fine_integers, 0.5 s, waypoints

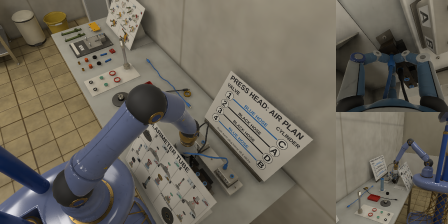R 479 -25 52, 0 1 -100, 46 -89 -1, 9, tips 0 -14 131, 10 6 132, -10 6 132. Base. Camera 160 -317 982, 35 47 -81, 80 -60 0
47902,-2538,5192,-30474,-7379,-43,915,0,-1374,13115,1027,568,13249,-1048,634,13180,0,0,0

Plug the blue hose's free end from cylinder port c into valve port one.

47622,-2578,6792,-30560,-7468,65,1230,0,-1541,13100,1205,671,13253,-1200,747,13171,-4,-18,-1
